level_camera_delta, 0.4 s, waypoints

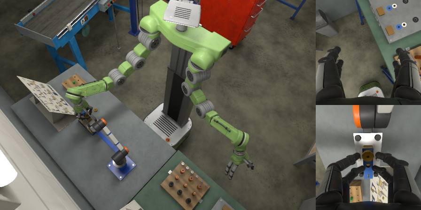R -455 1317 689, 2 100 -1, -68 1 -74, 34, tips 18 -26 147, 18 25 147, -18 17 144, -18 -16 144. L 523 1244 298, 23 87 -44, -92 5 -38, 126, tips 18 74 147, 18 -74 147, -18 -74 147, -18 74 147. Base. Camera 1505, 3 86 51, 100 -4 0

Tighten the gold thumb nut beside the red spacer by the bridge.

R496499485500391501499t501501500i500501500m500507502r500493502 L500500500i500500500m500500500 B500500500
